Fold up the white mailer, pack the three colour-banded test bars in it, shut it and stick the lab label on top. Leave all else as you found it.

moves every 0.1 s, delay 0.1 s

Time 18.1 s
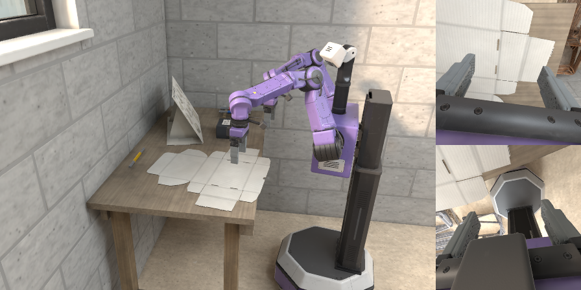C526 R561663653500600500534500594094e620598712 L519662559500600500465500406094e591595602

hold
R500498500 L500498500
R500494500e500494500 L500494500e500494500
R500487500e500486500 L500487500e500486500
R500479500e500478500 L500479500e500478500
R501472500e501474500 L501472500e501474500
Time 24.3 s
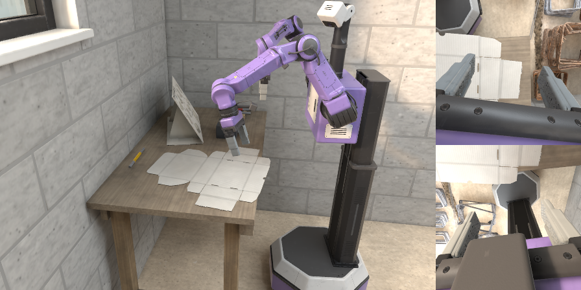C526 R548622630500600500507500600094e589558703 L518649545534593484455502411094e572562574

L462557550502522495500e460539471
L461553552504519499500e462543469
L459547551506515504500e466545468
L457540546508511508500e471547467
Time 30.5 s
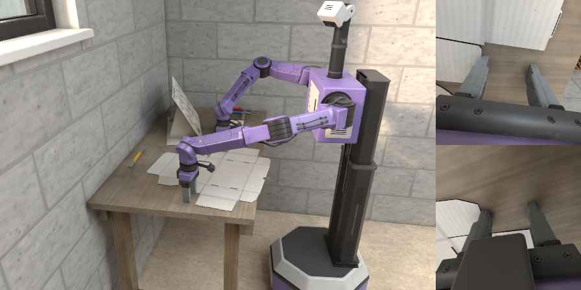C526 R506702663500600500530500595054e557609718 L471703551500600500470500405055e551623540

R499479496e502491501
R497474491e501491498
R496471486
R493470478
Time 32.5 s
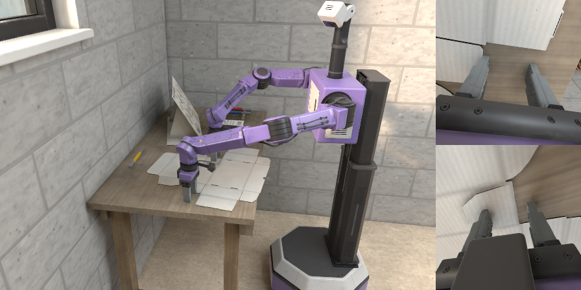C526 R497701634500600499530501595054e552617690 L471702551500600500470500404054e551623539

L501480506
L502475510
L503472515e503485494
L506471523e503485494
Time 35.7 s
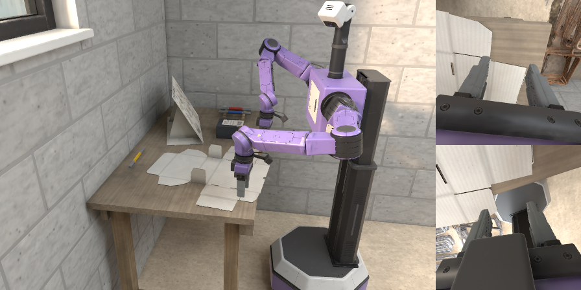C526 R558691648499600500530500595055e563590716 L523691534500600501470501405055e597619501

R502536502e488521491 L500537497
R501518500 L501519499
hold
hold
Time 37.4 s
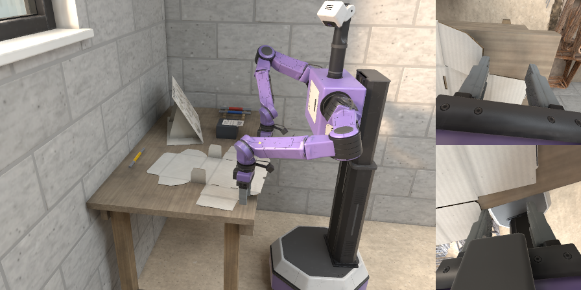C526 R558703648500600501529499596054e559595713 L525693538500600500471500404054e598619501

L511481537
L513490543
L514504546
L513516544e479496507
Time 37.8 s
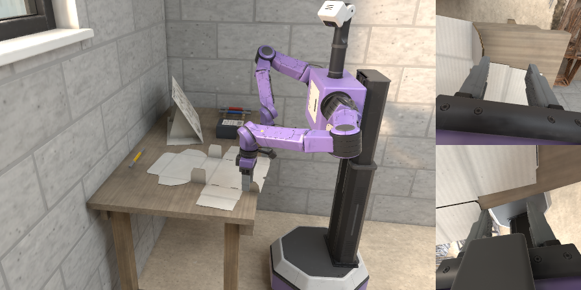C526 R558703648500600500529500596054e559595713 L529686550500600500471500404055e595616502

L511522538e478499508
L510528532e479500508
L507532523
L505532514
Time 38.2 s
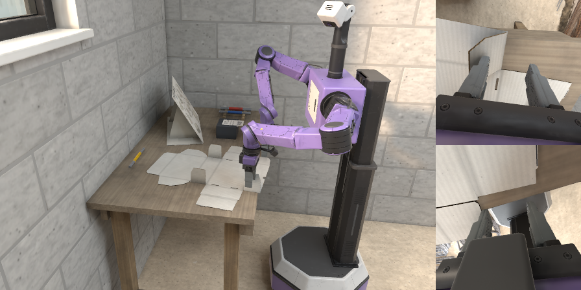C526 R558703648500600500529500596054e560595713 L532693563500600500471500404055e587616505

L502524506
L501515502
R499500498
R499500497
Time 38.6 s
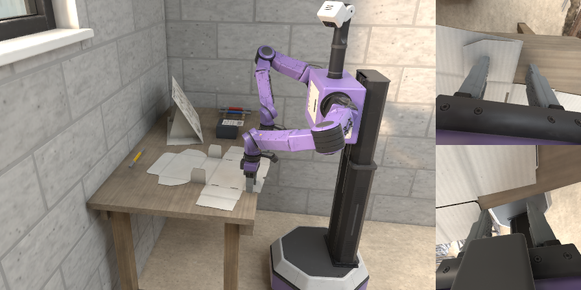C526 R558703648500600500529500596054e559595713 L533700565500600500471500404055e585616506

R499496497 L500503499
R499492497
R498485496
R498479494
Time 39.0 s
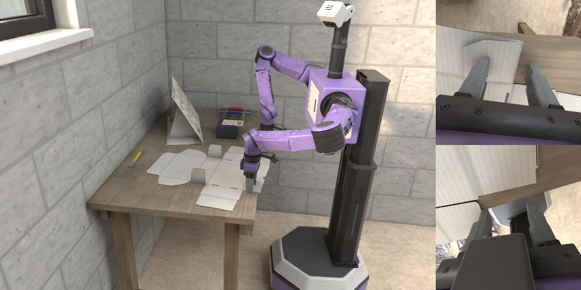C526 R558702648500600501529499596054e560594713 L533700565500600501470501404055e585616506

R496474490e506487501
R495471485e505487498
R493471477e502489492
R490473470e500491483
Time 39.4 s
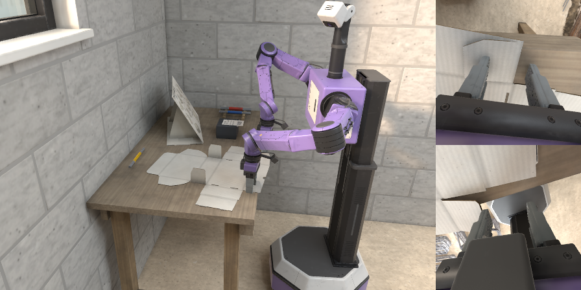C526 R558693645500600501529499596054e562589713 L533700565500600501470501404054e585616506

R488480462e496496474
R486490456e492502466
R486503454e489510460
R486512456e489515459
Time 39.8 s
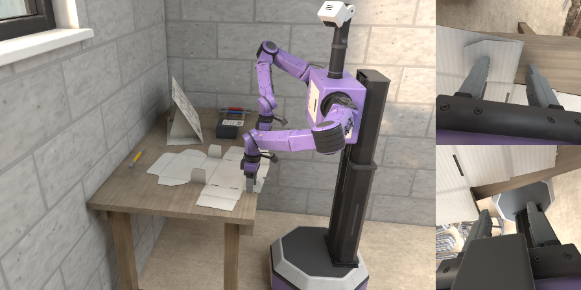C526 R554687633500600500529500596055e560589703 L533700565500600501470501404055e585616506

R488521462e490519461
R490528468e491523466
R493532478e492524474
R496533486e493523481
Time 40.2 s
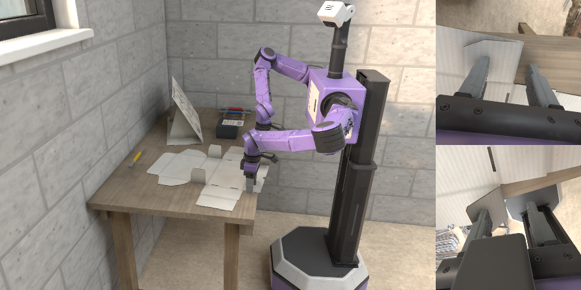C526 R550694620500600501529499596055e556596691 L533700565500600501470501404055e585616505

R498524494
R499511498 L499499499
R500482503 L499480496
R502457507500499500500e508474517 L497458493
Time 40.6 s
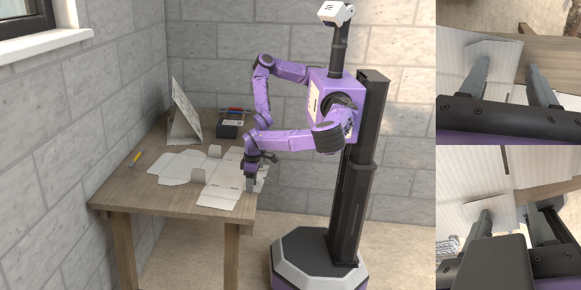C526 R549700618500600500529500596055e556599688 L533700565500600501470501404055e585616505

R507440511501492500500e511468525 L494441491501504501500
R514439513501483500500 L491439493502511501500
R520456508502467501500 L485454506505525503500
R523476501502454501500e501498508 L480473520508539504500
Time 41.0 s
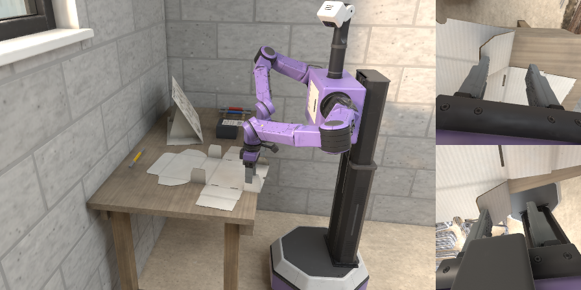C526 R552683621500600500518500598055e559589696 L531683563499600502464502407055e590614503

R525491494503445501500e495511500 L477490532511548505500
R526498491503442501500e493517495 L476497537512552506500
R527499490503441501500e493517492 L477499540512553507500
R528501489503441501500e493518490 L478498540512553507500e471501515
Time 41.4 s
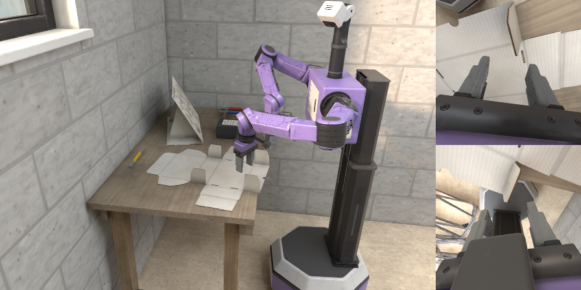C526 R560679619497600502458497591055e557593696 L524679573498599515421508439055e583611507

R528503489503441501500e493519488 L478498540513553507500
R525511489502444501500e493523487 L478502539513553507500
R519530492502457501500e492530486 L480513537512550507500
R512547495501473500500e492536486 L483528532511544506500
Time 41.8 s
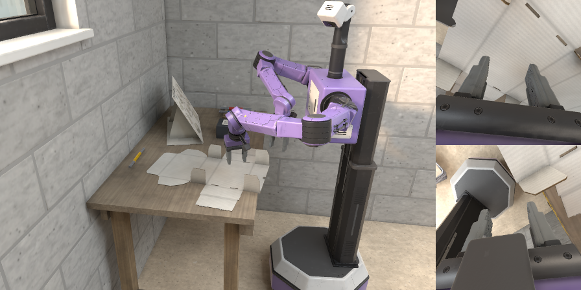C526 R569681616494600503411494545055e555601692 L517679586505596528400506496055e572613514

R506542498501487500500e494529490 L489545522508529504500
R502525500 L494555511
L498544504502505502500
L500525500
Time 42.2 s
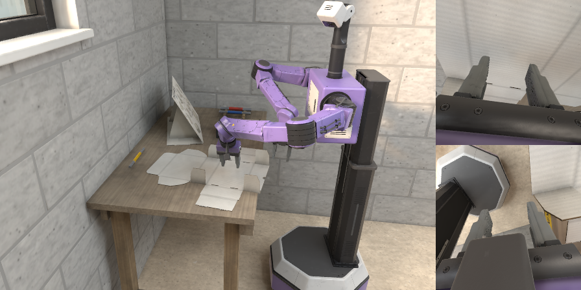C526 R571693615494600503404493529055e553608689 L513693593511594533404501529055e565619519

R501500500
hold
L500501500
hold
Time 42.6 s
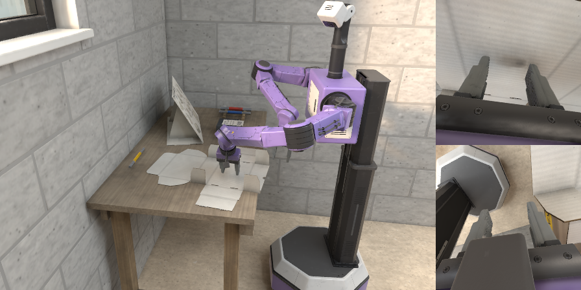C526 R571693615493600503405493529055e553608689 L513697593510594533404500530055e565620519

R500502500 L500501500500500500533
R499507501 L500503501
R499511501 L500507501
R499514502 L501510501
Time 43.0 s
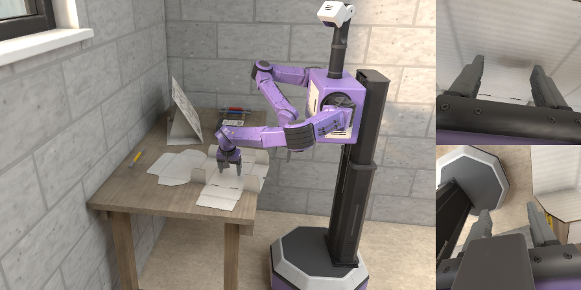C526 R571694615493600503405493529055e553609689 L513697593510594533404500530088e565621519

R499514502 L501513501
R498514501 L501514501
R496508502 L501513502
R492497503e499502508
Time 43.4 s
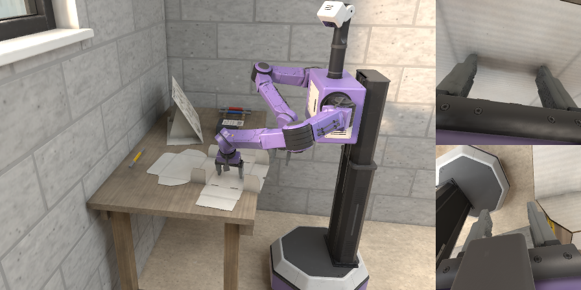C526 R571699615494600503405493529055e553611688 L513701593510594533404499529088e564621520

R490488503500500501500
R490484503
R490483502500500502500
R489482503
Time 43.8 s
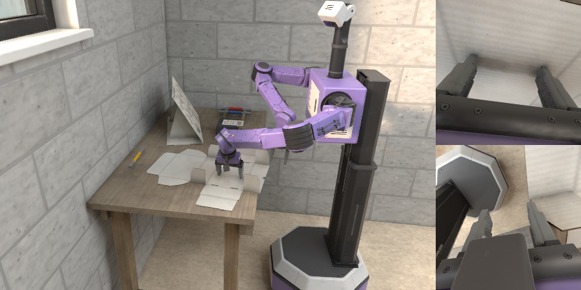C526 R568696616493600503405492529055e553609691 L513701593510594533404500529088e564621520

R486481503501500502500
R483480505501500502500
R479481506501500503500e502490510
R475482507501500504500
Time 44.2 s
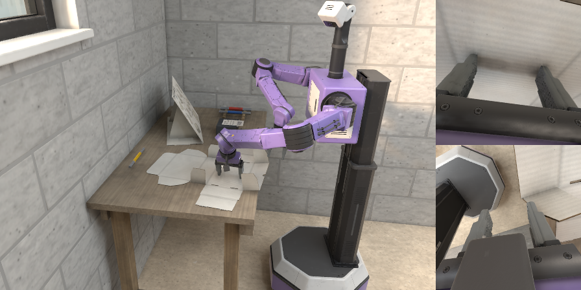C526 R565689617491600503405490529054e554605693 L513701593510594533404499529088e564621520

R472485508501500504500
R470488508501500504500
R468491509501500504500e501497511
R466495509502500504500e500501511
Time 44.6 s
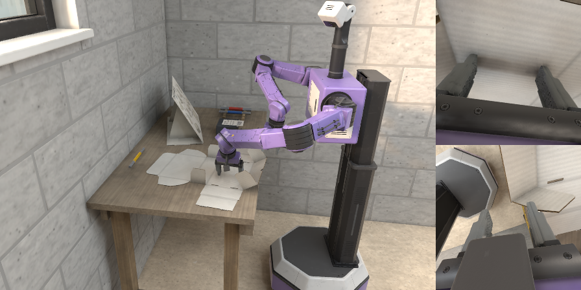C526 R557684620487599504405486529054e554603697 L513701593509594533404499529088e564621520

R465499510
R465504510501500503500
R465508510501500503500
R466513510501500504500
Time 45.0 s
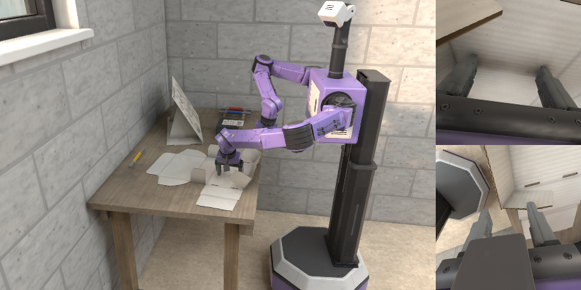C526 R546684623483598505406483528054e554604700 L513701593509594533404499529088e564621520

R471512506501500504500e498510502
R482506499501500503500
R490502486499500500500
R496503471494500494500
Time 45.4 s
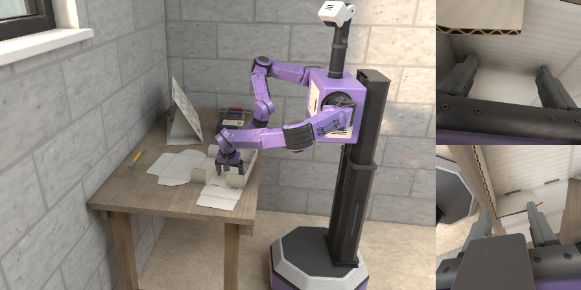C526 R538686624479598506406479528055e554606700 L513701593509594533404499529088e564621520

R497506460490499490500e496523485
R498509453487499487500e496529484
R498510454487499488500e497529483
R496509458489499491500e498526481
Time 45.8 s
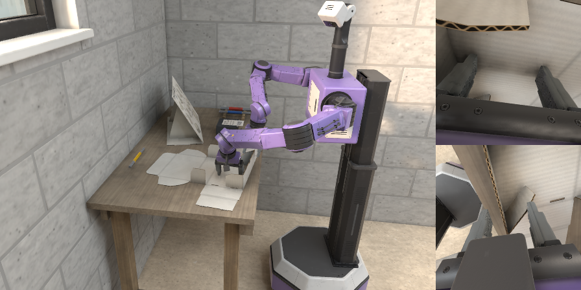C526 R537687612489599496405491529055e553614694 L513701593509594533404499529088e564622520

R496505468492500494500 Le500504500
R496502481495500497500
hold
R498500497
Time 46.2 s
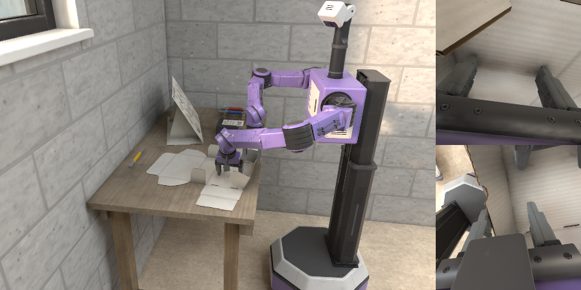C526 R537689602496599488404500529055e552619690 L513701593509594533404499529088e564622520

hold
hold
hold
hold
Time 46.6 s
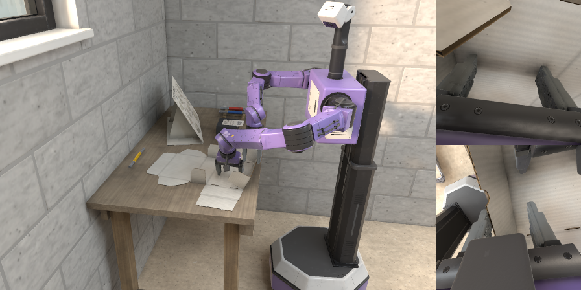C526 R537689602496599487404500529055e552619690 L513701593509594533404499529088e564622520

hold
R497501500500500500460
R497501500500499500460
R497501500500499500460
R497501500 L501506500
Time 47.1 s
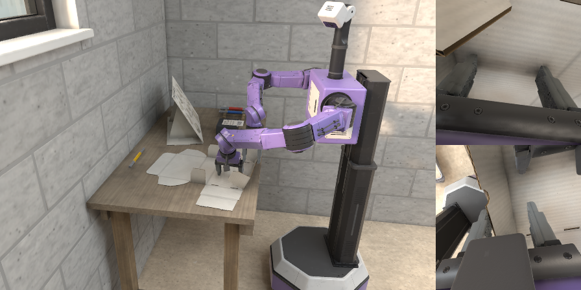C526 R536689602496599487404500528055e552619690 L513701593509594533404499529088e564622520

L499488495
L497466489
R498501500500500500469 L492445484500500500500
L488438481498500501500e510478492
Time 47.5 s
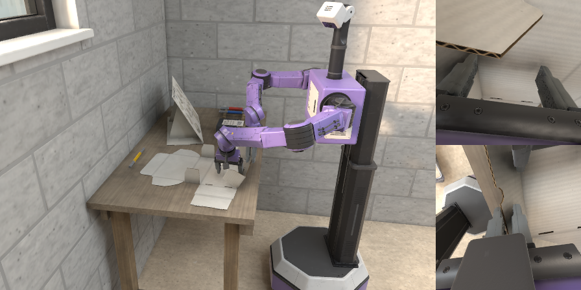C526 R535689602496599487404500528010e552619690 L512693590510594533404500529088e566618518

L474448479493500502500e496481505
R502502501 L457463478488500503500e483485518
L441480479483500504500
L434493480481500505500
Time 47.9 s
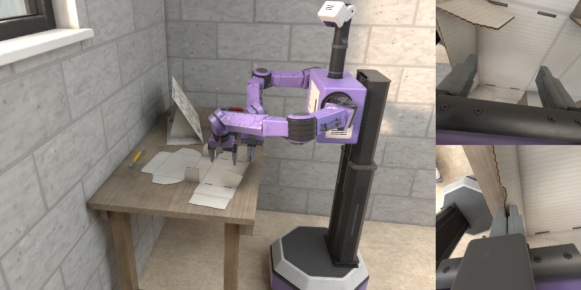C526 R535688602495599487404499528005e552618690 L500678583507597523404500529088e563612522

R501505500 L435505482480500506500
R501507500 L440517484482499506500
R501509500 L458535489487499505500e476517536
R501511500 L477551494
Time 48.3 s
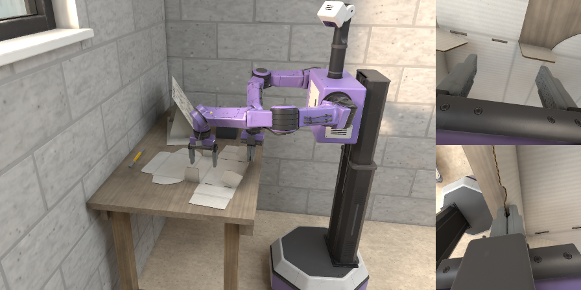C526 R535688602495599487404498528005e552618690 L481682578502600503404501529088e552613537

R501512500 L491555497497500502500
L499561499
R492502500500500499500 L492507500500500499500 B500500500
B500500500
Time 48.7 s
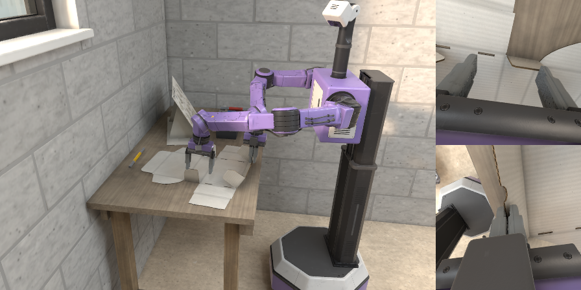C526 R537689601493599487404497528006e552618689 L479686576491600501404491526087e553615536

L496503503500501493500 B500500500
hold
L503499504501502494497
R499506498 L502501500
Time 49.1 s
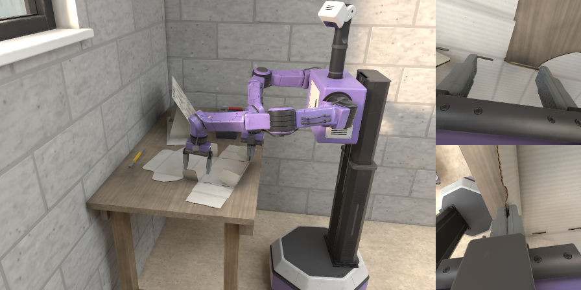C526 R535688602493599488405497530005e553617689 L477686577494600501404494526086e552614537

hold
L501503498
hold
L500496500
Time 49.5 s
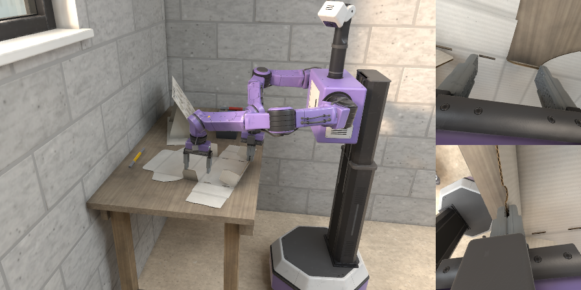C526 R535688602492599488405496530005e553617689 L478685577495600502404495527086e552614537

L500483501500500498500
L510476508503501497500
R501506500 L526480520509503494500e508493487
L544491531514505491500e512501479
